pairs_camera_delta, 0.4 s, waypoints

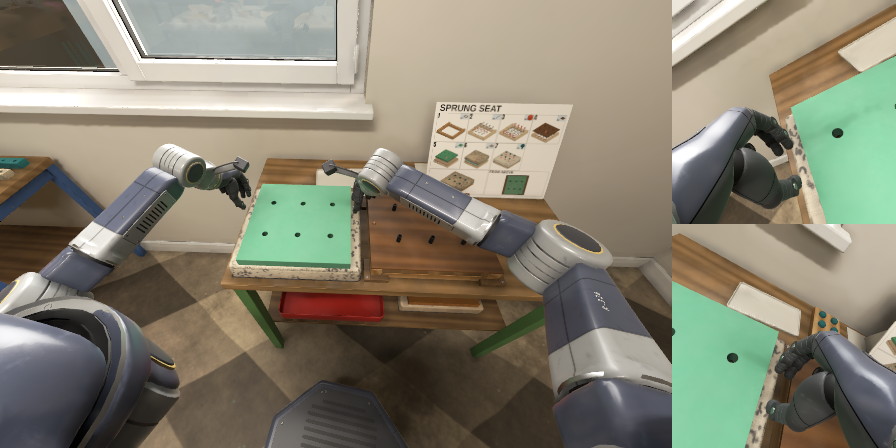R 58 -59 698, -15 62 77, 16 -76 63, 33, tips 15 23 124, 24 71 125, 7 71 125, -10 40 66, -21 39 59. L -265 -71 705, 14 63 76, 7 76 -64, 32, tips 15 -23 124, 24 -70 125, 6 -70 125, -10 -40 66, -21 -39 60. Base. Head 11 50. Camera 611, 0 -64 -77

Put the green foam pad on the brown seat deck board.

R: position x=+2 y=+0 z=+1 thumb thumb_x=+0 thumb_y=-1 thumb_z=+0 index index_x=+0 index_y=+1 index_z=+0 middle middle_x=+0 middle_y=+0 middle_z=+0 ring ring_x=+0 ring_y=+0 ring_z=+0 little little_x=+0 little_y=+0 little_z=+0 | L: position x=+2 y=+1 z=+0 rotation rx=+0.0 ry=+0.0 rz=-0.1 grip=+1 thumb thumb_x=+0 thumb_y=+0 thumb_z=+1 index index_x=+0 index_y=-1 index_z=+0 middle middle_x=+0 middle_y=+0 middle_z=+0 ring ring_x=+0 ring_y=+0 ring_z=-1 little little_x=+0 little_y=+0 little_z=+0 | base forward=+0 left=+0 turn_left=+0.0
